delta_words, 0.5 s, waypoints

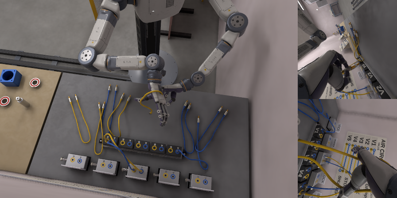R -15 922 315, -58 52 -62, 71 -5 -70, 96, tips 15 -36 106, 21 130 107, 4 131 108, -13 131 105, -31 125 83. L 51 1057 408, -46 33 -82, 87 1 -49, 0, tips 14 -35 106, 19 -56 109, 6 -45 63, -10 -43 56, -22 -42 51. Base. Camera 1184, -1 92 38, 100 1 0

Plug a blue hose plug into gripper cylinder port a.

R up 1 tipaway 1 tipright 1t500500500i500500500m500499500r500500500l500499501 L down 3 away 1 tipaway 0t506478486i505522483m500500500r500501500l501501501
